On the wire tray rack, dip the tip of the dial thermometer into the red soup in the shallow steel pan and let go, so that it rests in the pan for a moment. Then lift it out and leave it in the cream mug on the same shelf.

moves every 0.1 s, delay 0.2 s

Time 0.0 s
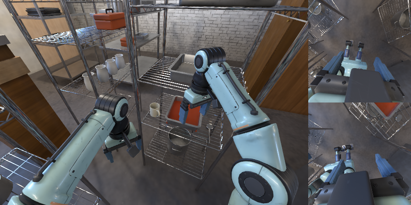C540 R538592336500600500590500543094e554572273 L472612309500600500590500543094e450574241

hold
R500498500 L500498500
R500491500e500492500 L500491500e500492500
R500483500e500483500 L500482501e499483500
R500473501e499476501 L500474501e499475501
R499468501e498474503 L499468501e500473502
R499467501e498473503 L499468501e499472502
R500470501e499471501 L500469501e498470501
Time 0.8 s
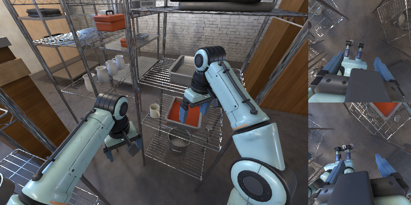C540 R538591336500600500590500543094e554571275 L472611310500600500590500543094e450573242

R500471501e501469499 L500472500e497469500
R500472501e502468498 L500472500e495467499
R500474500e503466495 L500475500e494466499
R500481499e505466491 L500481500e492466498
Re505477492 L500490499e494477498
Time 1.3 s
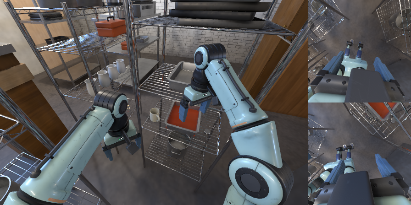C540 R538590337500600500590500543094e554570275 L472610310500600500590500544094e448571242

hold
hold
hold
hold
hold
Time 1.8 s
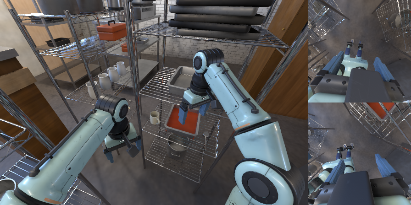C540 R538593336500600500590500543094e555570273 L472613310500600500590500544094e447572242

L500500501
R503505502501501500500
R509517506503504500500
R516531512505508499494
R523544518507512499500
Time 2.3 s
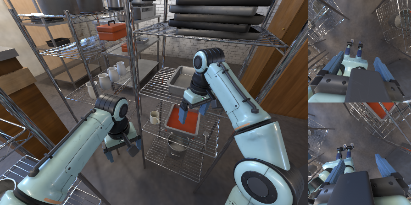C540 R538594337500600501590500543094e556570272 L472613310500600500590500543094e447572242

R528552521509513499497
R531556522510514499500
R531556523510514499496
R531557523510515499500
R531557524510515499497
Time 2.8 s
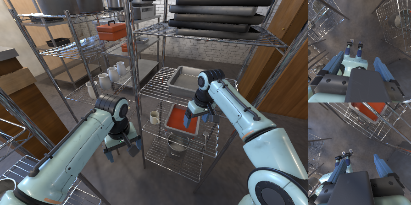C540 R550616346503599513597494524081e559569265 L472613310500600500590500543094e447572242

R531558523510515499500
R531558523510515498496
R531558523510515498500
R530557524511515498496
R531557525511515498500
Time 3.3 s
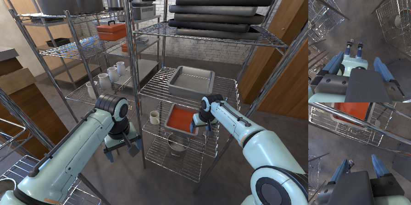C540 R564641355510596525599490501074e560569267 L472613310500600500590500543094e447572242

R531556525511515498497
R532556526510515499500
R533555527510515499500
R535553529509515499500
R537551531509515499500
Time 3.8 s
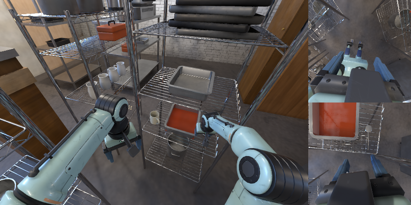C540 R577666366519591536597489477067e559574280 L472613310500600500590500543094e447572242

R538548533508515500500
R538547535507515501500
R538545538506515501500
R535544541506514502500
R531542545506514502500
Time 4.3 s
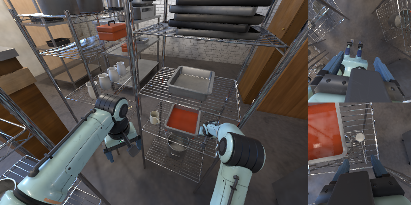C540 R593686379527587540589493455067e559588300 L472613310500600500590500543094e447572242

R524538543505513503500
R515531538503511503500
R508521528502507502500
R503511516
R500504507501501500500
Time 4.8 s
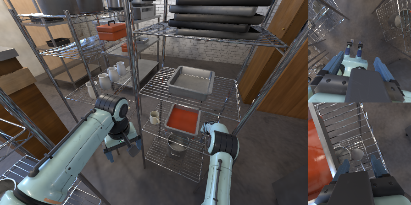C540 R603701395531586540580499440067e562609314 L472613310500600500590500543094e447572241

hold
hold
hold
R502508503500501500500
R503515505500502500500
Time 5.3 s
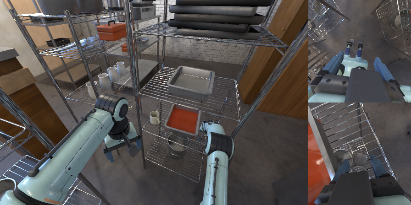C540 R603702398531586540579500439067e562611315 L472613310500600500590500543094e447572242

R505519506
R505517506
R504512504
hold
hold
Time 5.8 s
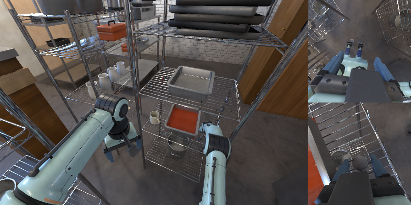C540 R605709399532586540578500437067e563617318 L472613310500600500590500543094e447572242

R499500500500500500473
hold
hold
R500500500
R500500500500500500493
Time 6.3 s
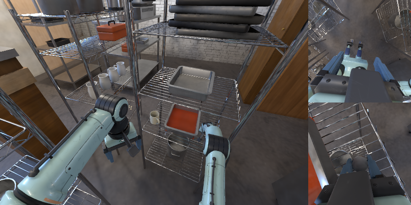C540 R605709400532586540578500437046e563618318 L472613310500600500590500543094e447572242

R501500500500500500504
hold
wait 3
R499486499501497496500
R498472498501495492500
R496456498502491487500
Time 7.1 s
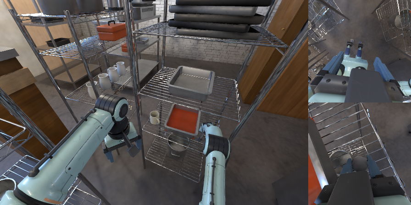C540 R605707399533585541579498439046e562617318 L472613310500600500590500543094e446572241

R492450499502489484500
R485451503502486482500
R477457510502485483500
R466468519501483485500
R457477528500482487500
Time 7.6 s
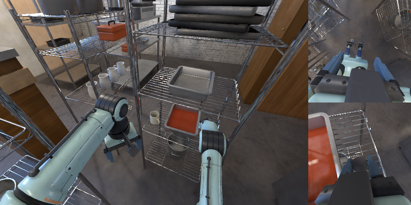C540 R600689400543576549586482452046e550603314 L472613310500600500590500543094e447572242

R449488535500481490500
R445495540500481493500
R442502541499480497500
R442506541499479499500
R445510536498479503500
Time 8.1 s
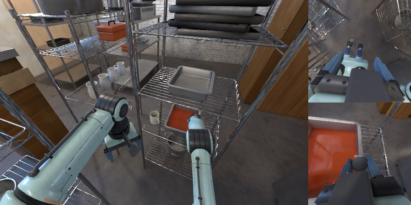C540 R577684417536571561593470480046e541605317 L472613310500600500590500543094e447572242

R449512532498478506500
R457512523498479509500
R465511514498479511500
R474508504497481514500
R481507496496482515500
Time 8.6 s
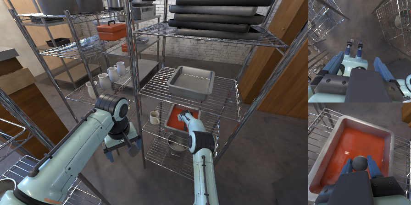C540 R559689428512574566597477508046e550615320 L472613310500600500590500543094e447572241

R486505488495483515500
R490504484495483515500
R493502482495486513500
R495501484495489510500
R497500489497493506500
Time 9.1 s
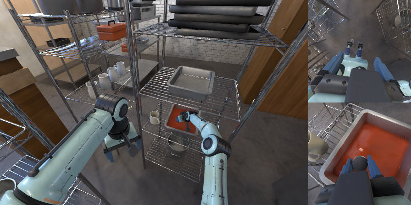C540 R552692424480578560595499533046e567621318 L472613310500600500590500543094e447572242

R498500494
hold
hold
hold
R501510500
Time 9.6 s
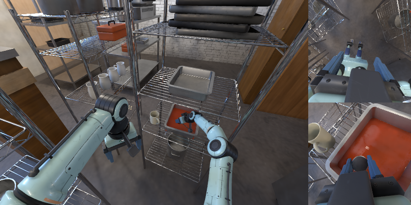C540 R551692421473578556592505538046e570622317 L472613310500600500590500543094e447572242

R501520500
R501530500499500500500
R501531500
R500526500498500498500
R500520500497500497500
R499513500496500496500
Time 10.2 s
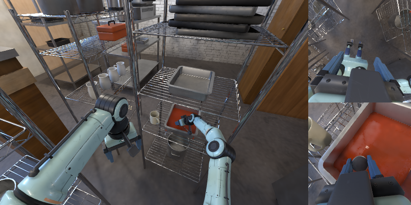C540 R552702421473579555592505538046e570629318 L472613310500600500590500543094e447572242

R500509500496501496500
R500507500495501496500
R500506500495500495500
R500505501496500496500
R499505501496500496500
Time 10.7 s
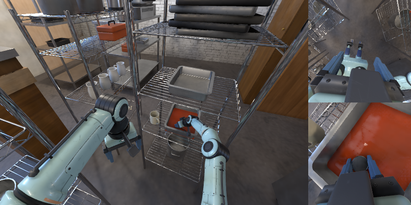C540 R552706421477583551593502538046e565632321 L472613310500600500590500543094e447572242

hold
hold
hold
hold
R500500500500500500519
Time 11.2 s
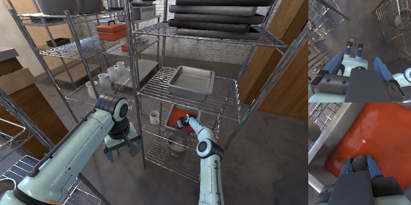C540 R551708421481586547593500538046e562634322 L472613310500600500590500543094e447572242

hold
hold
hold
R500498499
R501491497
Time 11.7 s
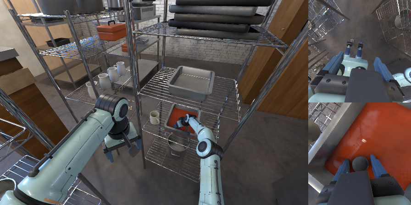C540 R551708421481586547593500538065e562634322 L472613310500600500590500543094e447572242

R502483494
R503478493500504500500
R503478492499508500500
R502483493498510500500
R501489495499509500500
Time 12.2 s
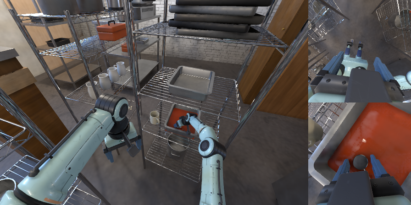C540 R552702419483586547594500534065e564626320 L472613310500600500590500543094e447572242

R500495497499506500500
hold
hold
R501500500
hold
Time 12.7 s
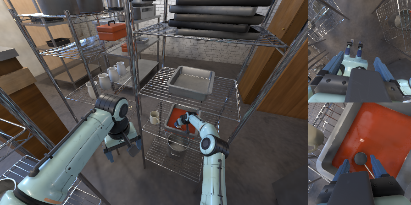C540 R552699418487587548597500526065e563621319 L472613310500600500590500543094e447572242

hold
hold
hold
hold
hold
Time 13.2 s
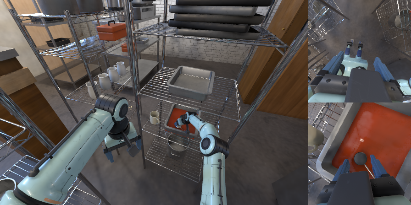C540 R553699418487587548597500526065e563621319 L472613310500600500590500543094e447572242

hold
hold
hold
hold
hold
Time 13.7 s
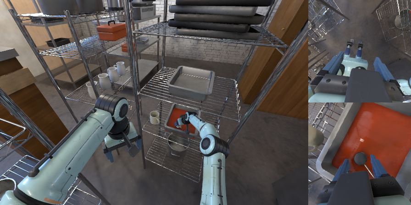C540 R553699418487587548597500526065e563621319 L472613310500600500590500543094e447572242

hold
R499508502499502499500
R498516504499504499500
R497522506499504499500
R497521507
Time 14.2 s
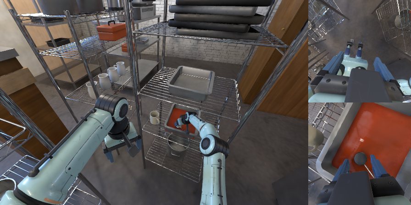C540 R553701418488587547597500524065e561623320 L472613310500600500590500543094e447572242

R499517507
R499514505
R499509503
hold
hold
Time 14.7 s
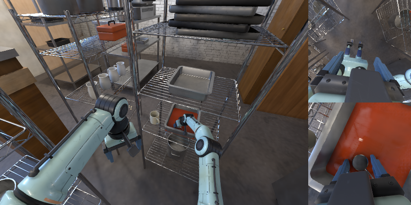C540 R552708420490588547598500522065e559630323 L472613310500600500590500543094e447572242

R500500500500500500474
hold
hold
hold
hold
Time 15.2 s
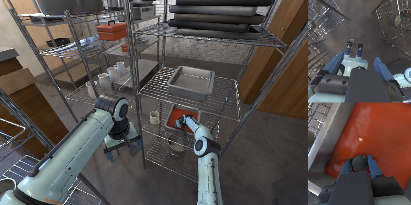C540 R552708421490588547598500522047e559630323 L472613310500600500590500543094e447572242

hold
R496488505503500503500
R491475510507500506500
R483460517511500510500
R477452521514499512500
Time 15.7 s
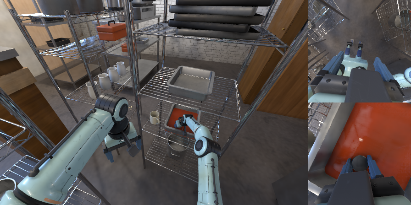C540 R551705422487586550598502522047e560629322 L472613310500600500590500543094e447572241

R472449524515499514500
R469450524516499515500
R466452523516498516500
R464455521515498516500
R461457519515498517500
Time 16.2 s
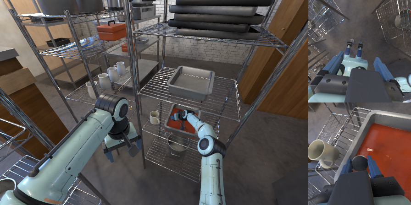C540 R539685432471569566595516525047e562625320 L472613310500600500590500543094e447572242

R459458517514498517500
R457458516514498517500
R454456516514499516500
R453455516514501515500
R453454516514503514500
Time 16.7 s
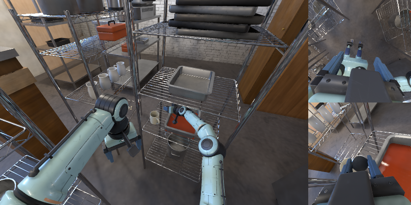C540 R521666440455544578589532533047e561627321 L472613310500600500590500543094e447572242

R455457516514505512500
R457460515514508511500
R463469513515511510500
R471478510514513509500
R481490506514514508500e481507504
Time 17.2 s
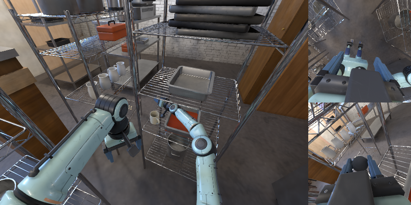C540 R502648447457519588585540533047e552629324 L472613310500600500590500543094e447572242

R488499503512515507500e483509504
R494505501510513505500e487510503
R498506500508511504500
R499505499
hold
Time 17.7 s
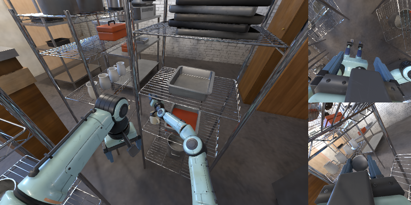C540 R497647448474500597587543523047e545633326 L472613310500600500590500543094e447572242

hold
hold
hold
R501512499
R501523498
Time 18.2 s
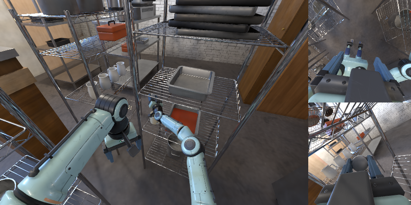C540 R497648448477497597587544522047e544634326 L472613310500600500590500543094e447572242

R502535497
R501539497500500500500
R501542497
R502541497
R502538497499500500500
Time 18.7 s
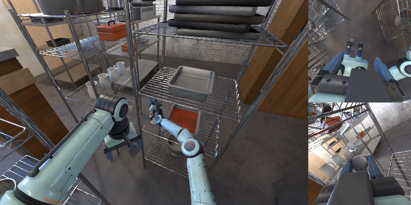C540 R497659447476498597587544522047e545642326 L472613310500600500590500543094e447572242

R502533497
R501526497
R501520498
R500512499
hold
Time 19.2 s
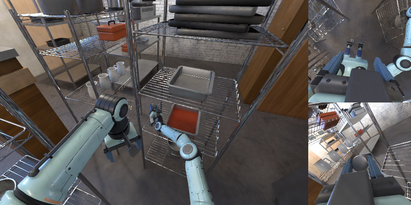C540 R498674446476499597587544522047e545650326 L472613310500600500590500543094e447572242

hold
hold
R500501500500500500518
hold
hold
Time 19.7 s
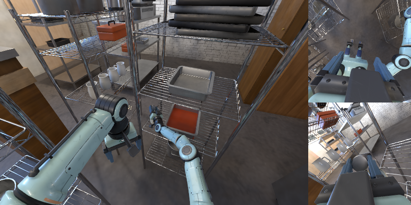C540 R498676446476499597587544522048e544651326 L472613310500600500590500543094e447572242

hold
R501497494
R504493482
R508489468e539474496
R512489455
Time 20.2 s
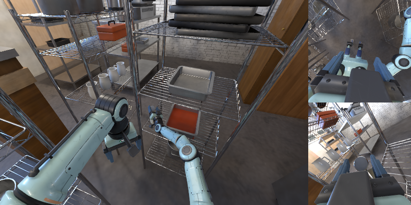C540 R498675444476499597587544522065e547649326 L472613310500600500590500543094e447572241

R513491447
R513494442
R511496445
R509497454
R507498468
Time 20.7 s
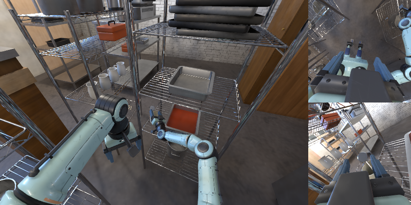C540 R503672422476499597587544522065e565635322 L472613310500600500590500543094e447572242

R504499483
hold
hold
hold
hold
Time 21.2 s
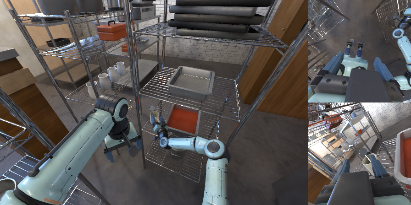C540 R505672414477499597587544522065e569632319 L472613310500600500590500543094e447572242

hold
hold
hold
hold
hold
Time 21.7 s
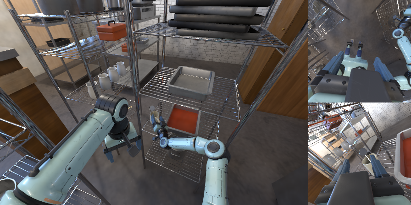C540 R505672414476499597587544522065e569632319 L472613310500600500590500543094e447572242

hold
hold
hold
hold
hold
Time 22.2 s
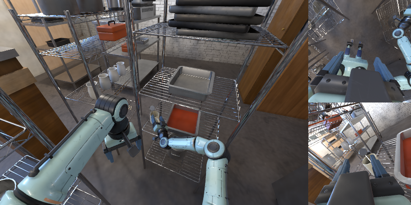C540 R505672414476499597587544522065e569632319 L472613310500600500590500543094e447572242

hold
hold
hold
hold
hold
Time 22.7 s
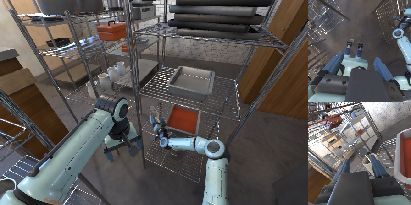C540 R505672414476499597587544522065e569632319 L472613310500600500590500543094e447572242

done
